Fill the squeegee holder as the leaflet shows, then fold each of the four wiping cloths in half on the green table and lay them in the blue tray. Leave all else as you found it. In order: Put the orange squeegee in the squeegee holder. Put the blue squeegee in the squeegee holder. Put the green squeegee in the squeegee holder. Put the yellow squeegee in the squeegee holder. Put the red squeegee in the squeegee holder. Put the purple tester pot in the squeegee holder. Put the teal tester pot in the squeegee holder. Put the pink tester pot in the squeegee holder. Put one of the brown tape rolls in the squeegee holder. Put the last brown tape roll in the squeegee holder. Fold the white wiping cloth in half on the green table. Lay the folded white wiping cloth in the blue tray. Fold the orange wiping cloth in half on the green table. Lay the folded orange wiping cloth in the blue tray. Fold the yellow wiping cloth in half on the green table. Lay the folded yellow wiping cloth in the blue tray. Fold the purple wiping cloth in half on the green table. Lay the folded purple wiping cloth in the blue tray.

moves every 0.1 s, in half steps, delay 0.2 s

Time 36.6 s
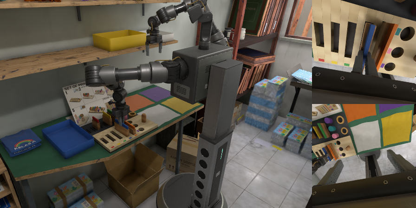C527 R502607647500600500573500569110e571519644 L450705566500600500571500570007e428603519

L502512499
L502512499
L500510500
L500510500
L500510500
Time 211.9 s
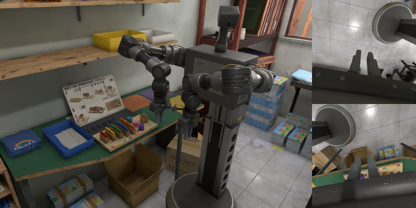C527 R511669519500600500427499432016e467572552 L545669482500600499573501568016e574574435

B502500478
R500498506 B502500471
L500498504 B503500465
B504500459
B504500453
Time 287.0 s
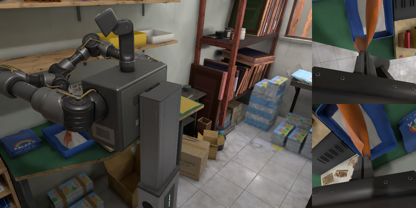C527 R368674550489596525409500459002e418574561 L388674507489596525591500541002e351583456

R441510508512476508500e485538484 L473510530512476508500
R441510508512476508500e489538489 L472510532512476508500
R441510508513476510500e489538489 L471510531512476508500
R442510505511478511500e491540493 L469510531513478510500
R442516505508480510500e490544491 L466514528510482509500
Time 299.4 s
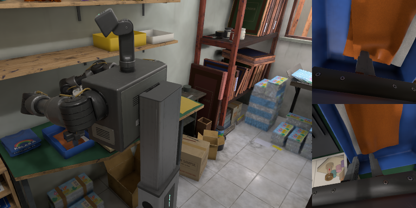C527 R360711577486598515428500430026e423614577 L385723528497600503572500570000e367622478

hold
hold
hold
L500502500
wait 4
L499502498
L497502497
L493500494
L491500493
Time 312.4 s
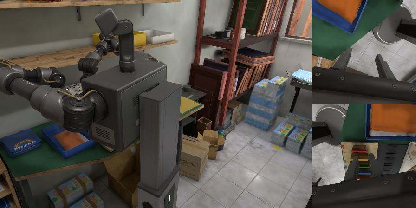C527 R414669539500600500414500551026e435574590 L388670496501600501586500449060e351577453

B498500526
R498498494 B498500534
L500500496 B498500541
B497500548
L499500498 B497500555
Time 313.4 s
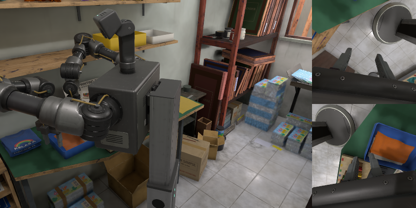C527 R397669512500600500403500523026e404574569 L386670463500600501597500478060e362577415

B496500581
B495500583
B495500583
R502498499 B495500583
B495500583
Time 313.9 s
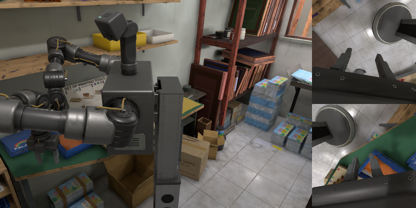C527 R390670483500600500400500493026e379574540 L393670433500600501600500507060e385577380

B495500580
B496500577
B496500572
B496500568
B496500562
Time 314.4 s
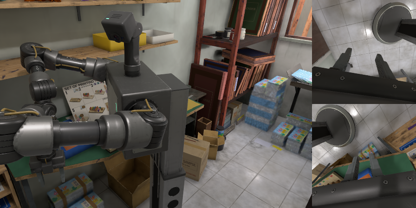C527 R391669453500600500407500464026e364574503 L410670406500600501593500537060e418577352

B497500556
B497500549
R499500503 B497500542
B498500534
L499500503 B498500525
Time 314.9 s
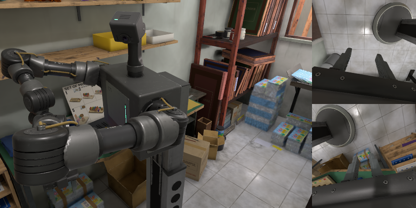C527 R398669432500600500417500445026e361574474 L426670390500600501583500556060e446577339

R499500503 B499500517
L497500503 B499500509
B498500502
B494500499
L501498502 B487500499
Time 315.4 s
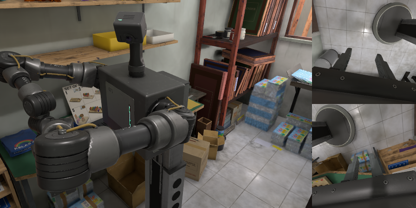C527 R401669426500600500421500439026e361574463 L432670386500600501579500561060e458577336

B480500500
B474500501
B468500502
B462500502
B457500501
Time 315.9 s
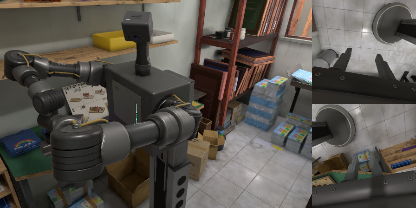C527 R408669432500600500421500439026e367574469 L439670392500600501579500561060e464577341

B451500501
B447500501
B441500500
R503498503 B438500500
B434500500
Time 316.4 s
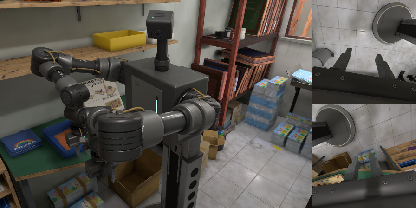C527 R429669448500600500421500439026e387574483 L459670408500600501579500561060e484577356

B432500501
B431500500
B429500500
B427500500
B426500501
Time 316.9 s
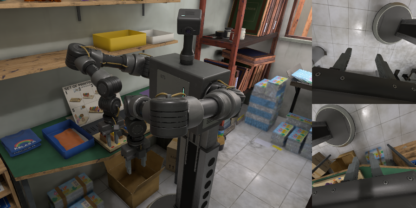C527 R458669470500600500421500439026e415574505 L488670430500600501579500561060e512577378

B426500501
B426500500
B429500500
B431500500
B433500500
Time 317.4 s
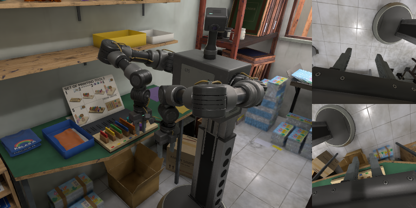C527 R489669494500600500421500439026e446574529 L520670454500600501579500561060e544577402

B436500500
B440500501
B443500501
B447500500
B453500500
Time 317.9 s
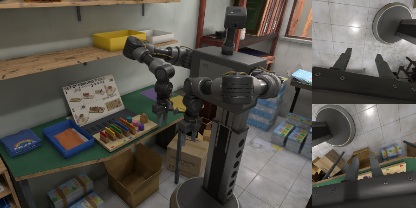C527 R517669516500600500421500439026e474574551 L548670476500600501579500562060e572577424

B458500500
B463500500
B470500500
B476500500
B482500500
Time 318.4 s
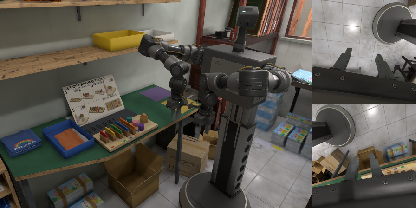C527 R535669530500600500421500439026e494574566 L566670490500600501579500562060e591577439

B488500500
hold
B500500496
B501500491
B501500484
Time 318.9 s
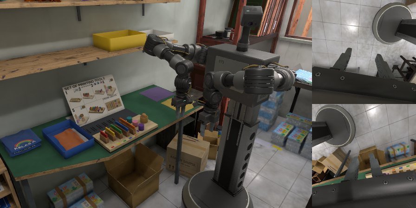C527 R541669534500600500421500438026e501574571 L572669494499600500579500562060e598577444

B502500478
R500498504 B503500471
B503500466
B503500459
L498500501 B503500454
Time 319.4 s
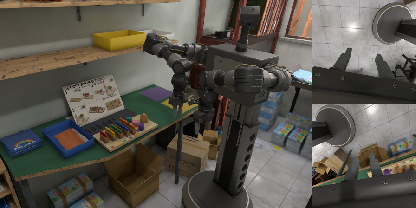C527 R537669541500600500417500445026e500574579 L565670498500600501583500555060e589577446

R501500502 B504500449
B505499444
B505499439
B505499435
B505499431
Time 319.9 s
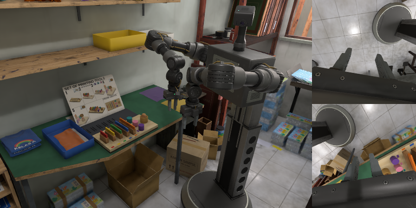C527 R531669558500600500408500461026e501574602 L550670512500600501592500539060e566577455

R501500502 L501500502 B506499427
B506499424
B506499421
B506499419
B507499417
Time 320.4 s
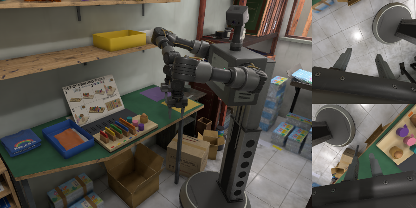C527 R528669586500600500401500488026e511574635 L534670535500600501599500513060e534577476

B507499416
B506499415
B506499415
B507499415
B507499416
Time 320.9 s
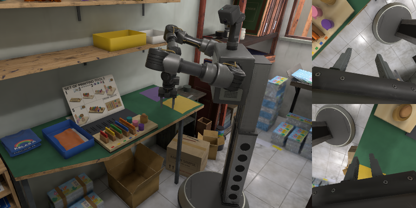C527 R533670617500600500402500519026e532574668 L523670567500600501598500481060e506577510

B506499418
L500500500 B506499418
R502498499 B506499420
B506499424
B505499426
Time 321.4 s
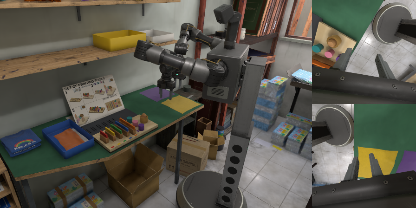C527 R548669644500600500413500549026e564574694 L524670600501600501587500452060e489577552

B505499429
B505499434
B505499438
B504499443
R499500498 B504499448
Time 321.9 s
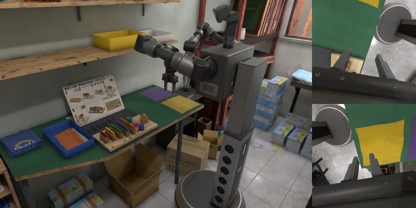C527 R568669663500600500429500570026e596574707 L532670627501600500572500430060e486577591

B503499453
L499500498 B503499459
B502499464
B502499470
B502499476
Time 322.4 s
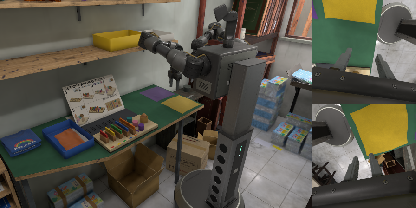C527 R583669673500600500442500582026e620574711 L542670644501600500558500418060e490577618

L499498498 B501499482
R497500499 B500499490
L499500496 B500499495
L499500496
hold
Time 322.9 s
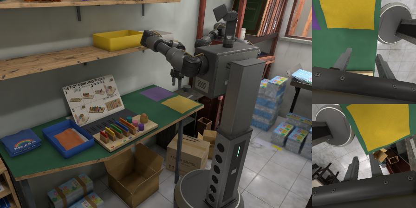C527 R589669675500600500448500585026e631574711 L546670649501600500552500415060e493577628

hold
hold
R500504504500500500524 L501504504500500500490 B500500500
R497508510500498500500 L500508506500498500500
R496512517 L498512511
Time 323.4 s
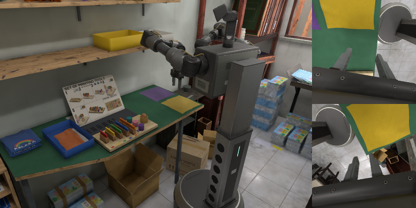C527 R589669675500600500448500586026e631574711 L546670649501600500552500415060e493577629

R495516521500496500500 L498516516500496500500
R494522528500496500500 L500520522500496500500
R493526533500494500500 L501524523500494500500
R491530538501494502500 L500530528500494500500
R489534543501492502500 L497534531500494500500
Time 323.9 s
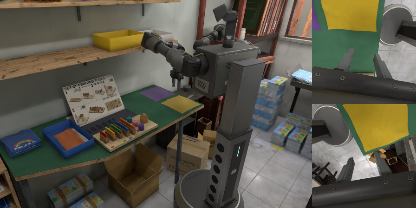C527 R588673680501600500446501584050e632577712 L546674653501600500554500416050e494580630

R488538547500492500500 L497538537501492502500
R486540553500492500500 L498540539501490502500
R487544554500492500500 L499544541500492500500
R486548553501490502500 L497546537500492500500
R488554546501490502500e497532503 L498552533500492500500
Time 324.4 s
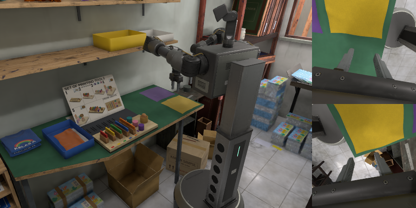C527 R585683692500600500440501580050e634584714 L545683662500600500560500420050e497587634

R489556539501492502500 L499556526503490501500
R490556530500492500500 L499558520503492501500
R492554524500492500500 L500554515502492499500
R494548522 L499548513500494500500
R495542519503496501500 L500542511500494500500
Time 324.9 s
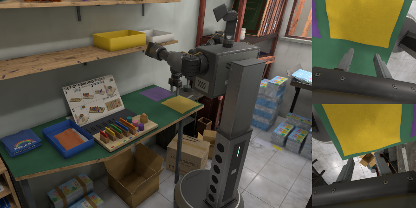C527 R582696702500600499434501575050e633593715 L545696669500600500565500424050e501598638

R495534515503496501500 L500534511
R496528512501496502500 L499528509500496500500
R497522510500496500500 L500522506
R498516507 L501516504
R497508503 L499508503
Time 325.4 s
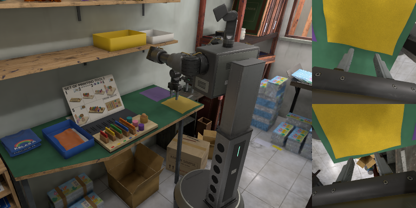C527 R581705706500600500432500573050e631600714 L545705671500600499569499427050e503605639

hold
hold
hold
R502506499 L502506499
R503514501 L502512499
R503522501 L502522499502498499500
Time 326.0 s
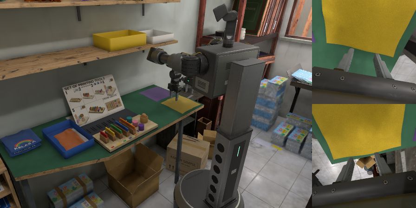C527 R581707707500600500431500572050e630602714 L545707672500600499569500427050e504607639

R501528502 L502528499
R501536502 L502536499
R501540502 L503540501501500502500
R503540501 L503542501
R503536501501500502500e494522496 L503536501
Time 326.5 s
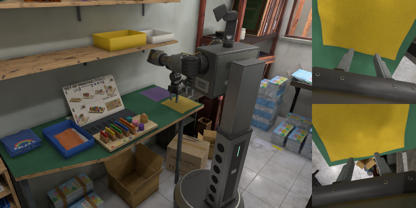C527 R581713707500600500431500572050e630606714 L545713672500600500569500428050e505611639

R502534499 L500532500
R500528500 L499528498
R500522500 L499524498
R500520500 L500520500
R500516500 L500514500
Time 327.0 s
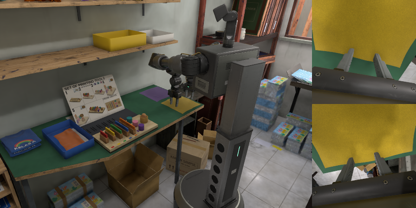C527 R582722707500600500431500572050e629612713 L545722672500600500569500428050e507618639

R500510500 L500510500
Re502512499 L502506499
R499502498
hold
R500500500
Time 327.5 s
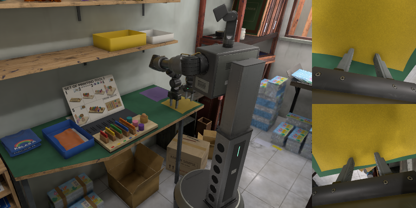C527 R582725707500600500431500572050e628616712 L545725672500600500569501428050e508620639

hold
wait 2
R498498501
hold
hold
R499500498
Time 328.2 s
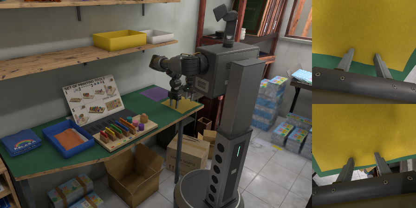C527 R582725708500600500431500572050e629616712 L546725672500600500569501428050e508620639

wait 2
L500502500
R500504500 L500504500
R500506500 L500504500
R500508500 L500504500
R500508500 L500506500
R500510500
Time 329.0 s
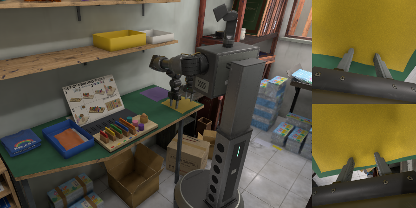C527 R581726707500600500431500572050e629617712 L546726672500600500569501428050e508621639

R500508500
hold
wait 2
R500508500500500500497 L500506500500500500497
hold
R500506500
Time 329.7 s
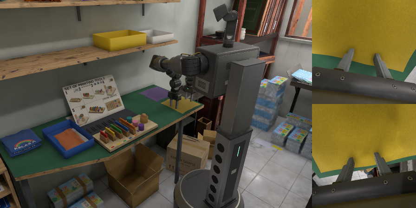C527 R581726707500600500431500572050e628617711 L546726672500600500569500428050e508621639

R500506500500500500497 L498506501502500499497
hold
R501508502498500501497 L498506501500500500497
hold
R501508502501500502497 L498506501500500500497
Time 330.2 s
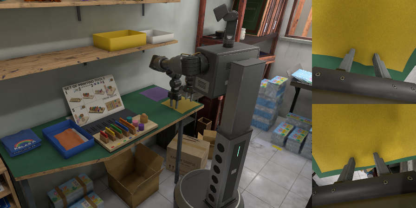C527 R582726707500600500431500572046e628617711 L546726672500600501569500428045e508621639

hold
R501508502500502500497 L498506501500500500497
L498508501
R499506503500500500497 L498508501500500500497
R499508503
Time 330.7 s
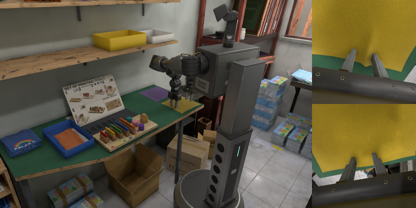C527 R582726707500600500431500572039e628617712 L546726672500600500569500428039e508621639

R499508503500500500497 L498506501500500500497
hold
R501508502500500500497 L496506501500500500497
hold
R501508502500500500497 L498508501500500500497
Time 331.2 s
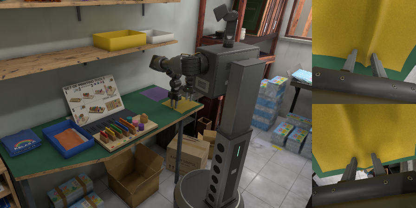C527 R582726707500600500431500572035e628617711 L546726672500600500569500428035e508621639

hold
R501508502498500501497 L498506501500500500497
hold
R501508502500500500497 L498506501500500500497
L498508501
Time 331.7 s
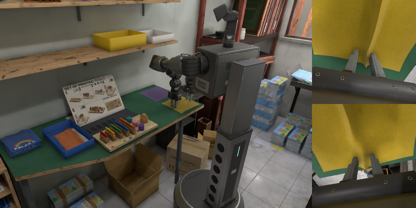C527 R582726707500600500431500572029e628617711 L546726672500600500569500428028e508621639

R500508500500500500497 L498508501500500500497
L498506501
R501508502500500500497 L498506501500500500497
hold
R501508502500502500497 L498508501500500500497
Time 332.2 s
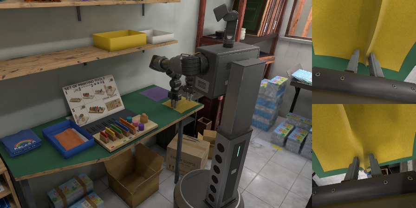C527 R581726707500600500431500572025e628617711 L546726672500600500569500428024e508621639

hold
R501508502498500501497 L498506501500500500497
hold
R499508503500500500497 L498508501500500500497
hold
